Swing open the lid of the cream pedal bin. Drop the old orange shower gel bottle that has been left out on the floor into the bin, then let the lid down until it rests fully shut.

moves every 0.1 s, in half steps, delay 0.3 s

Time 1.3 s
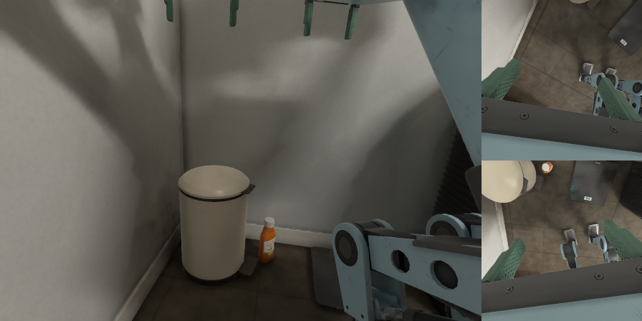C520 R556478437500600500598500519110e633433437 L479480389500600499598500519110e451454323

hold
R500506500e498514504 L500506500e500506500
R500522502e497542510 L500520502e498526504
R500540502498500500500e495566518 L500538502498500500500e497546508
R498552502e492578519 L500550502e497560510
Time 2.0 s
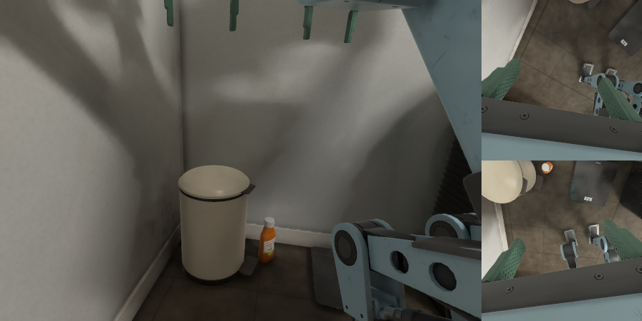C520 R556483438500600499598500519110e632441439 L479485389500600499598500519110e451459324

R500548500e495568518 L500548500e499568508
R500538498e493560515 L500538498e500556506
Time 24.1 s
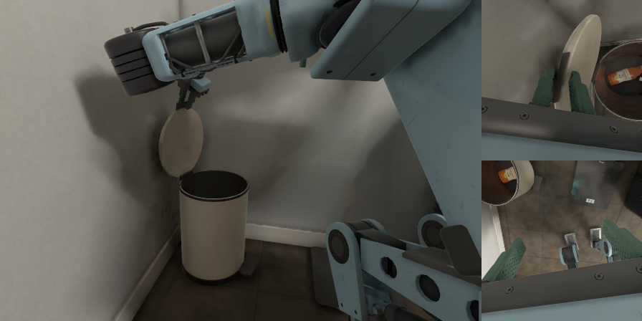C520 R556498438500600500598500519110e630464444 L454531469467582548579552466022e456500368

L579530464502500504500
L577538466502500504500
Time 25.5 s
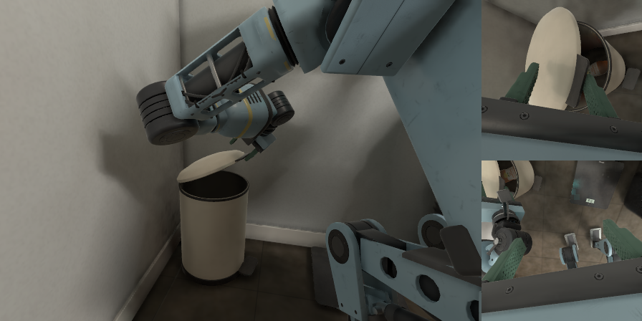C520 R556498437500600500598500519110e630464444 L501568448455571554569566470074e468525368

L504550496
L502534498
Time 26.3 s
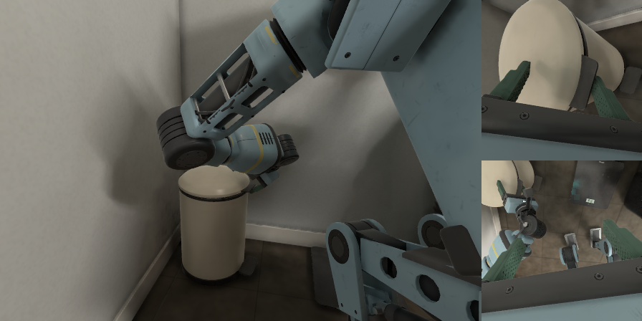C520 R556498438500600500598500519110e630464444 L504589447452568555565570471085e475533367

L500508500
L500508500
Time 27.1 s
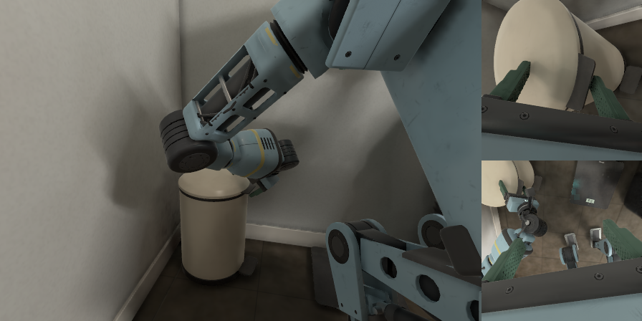C520 R556498437500600500598500519110e630464444 L504592447451567555565571471084e476534367

hold
L513498493500500500526e504500506
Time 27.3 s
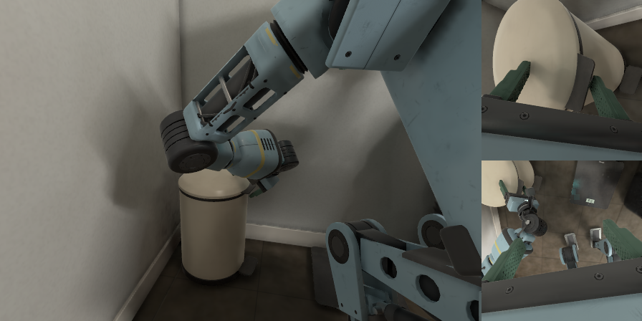C520 R556498437500600500598500519110e630464444 L504592447451567555565571471084e476534367

L527492488
L533468487
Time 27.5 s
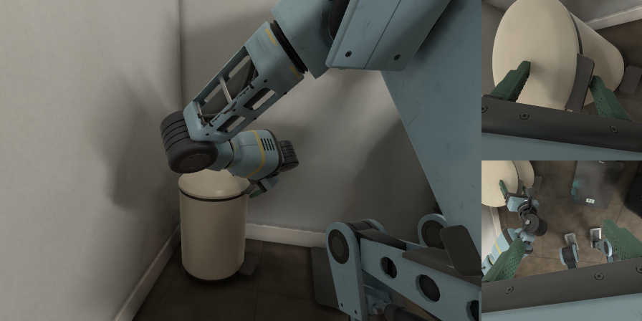C520 R556498438500600500598500519110e630464444 L504593447451567555565571471084e476534367

L529442486
L519424493502498500500
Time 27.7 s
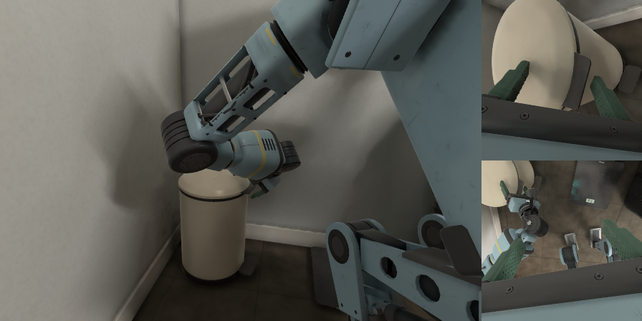C520 R556498438500600500598500519110e630464444 L506592446451567555565571471094e476534367

L508420499e487482515
L502438498
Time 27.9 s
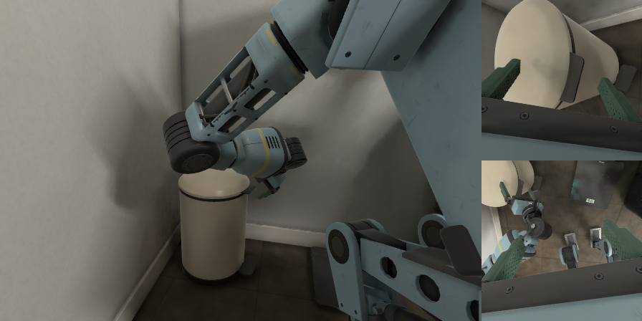C520 R556498438500600500598500519110e630464444 L510588444451567555565571471110e477535367

L502458500
L502480500
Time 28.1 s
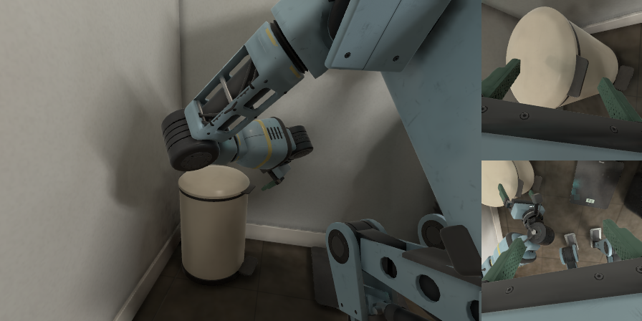C520 R556498438500600500598500519110e630464444 L512577444451567556565571472110e475533369

L500494500
hold
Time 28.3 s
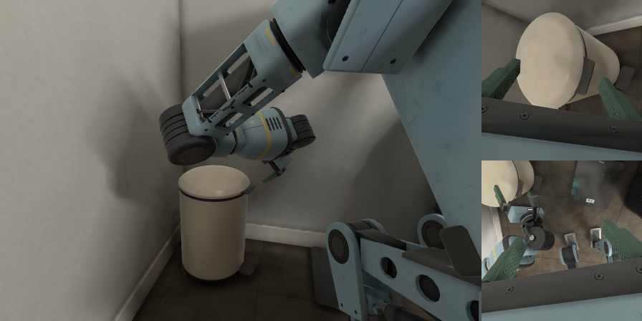C520 R556498438500600500598500519110e630464444 L512572444451567555565571472110e475532370

hold
hold
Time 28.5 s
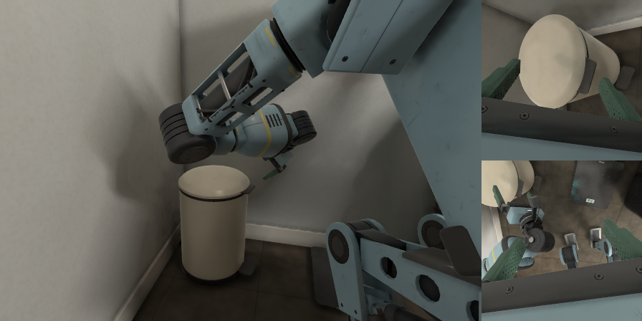C520 R556498438500600500598500519110e630464444 L512571444451567555565571472110e475531370

hold
hold
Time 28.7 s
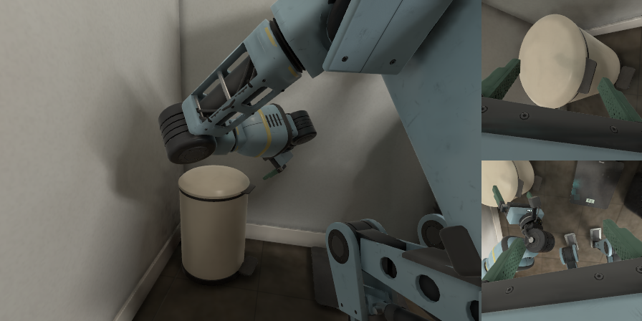C520 R556498438500600500598500519110e630464444 L512571444451567555565571472110e475531370

hold
hold
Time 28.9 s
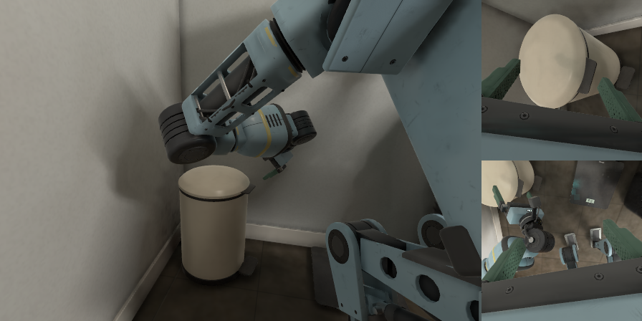C520 R556498438500600500598500519110e630464444 L512571444451567555565571472110e475531370

hold
hold
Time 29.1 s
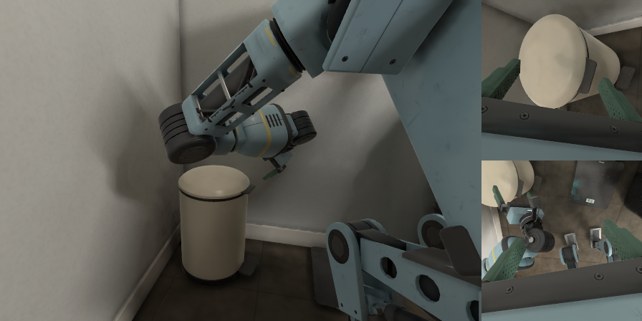C520 R556498437500600500598500519110e630464444 L512571444451567555565571472110e475531370

done
